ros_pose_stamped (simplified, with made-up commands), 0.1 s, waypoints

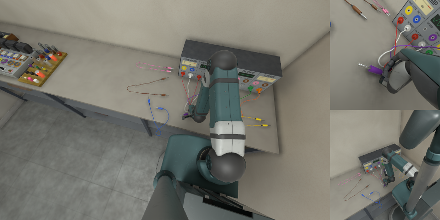R 410 106 850, -5 4 -100, 98 17 -5, 0, tips 18 42 103, 19 54 106, 7 45 63. Base. Camera -2 189 1756, 40 11 -91, 26 -96 0
pose: {position: {x: 0.4095, y: 0.1056, z: 0.8498}, orientation: {x: -0.643, y: -0.765, z: 0.002, w: 0.034}}
gripper: {position: 0.0000}
thumb: {thumb_x: 0.0180, thumb_y: 0.0423, thumb_z: 0.1025}
index: {index_x: 0.0191, index_y: 0.0536, index_z: 0.1059}
middle: {middle_x: 0.0067, middle_y: 0.0452, middle_z: 0.0626}
base: {forward: 0.0000, left: 0.0000, turn_left: 0.000}

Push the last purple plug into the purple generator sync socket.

pose: {position: {x: 0.4083, y: 0.1058, z: 0.8478}, orientation: {x: -0.693, y: -0.718, z: -0.039, w: 0.060}}
gripper: {position: 0.0005}
thumb: {thumb_x: 0.0190, thumb_y: 0.0433, thumb_z: 0.1035}
index: {index_x: 0.0201, index_y: 0.0486, index_z: 0.1049}
middle: {middle_x: 0.0067, middle_y: 0.0452, middle_z: 0.0636}
base: {forward: 0.0004, left: 0.0000, turn_left: 0.001}
